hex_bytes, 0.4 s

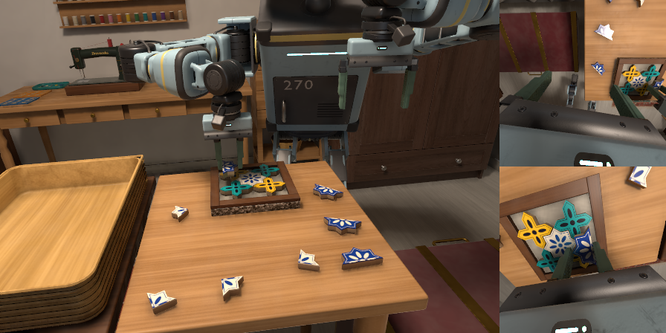R -64 352 756, -1 100 0, -100 -1 -9, 37. L 240 192 676, 1 100 1, -99 1 13, 110. Base. Camera 432, -2 43 90, 100 5 0

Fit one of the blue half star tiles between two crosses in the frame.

82B87A8887FE8017BAC30800800800800800800000800800800
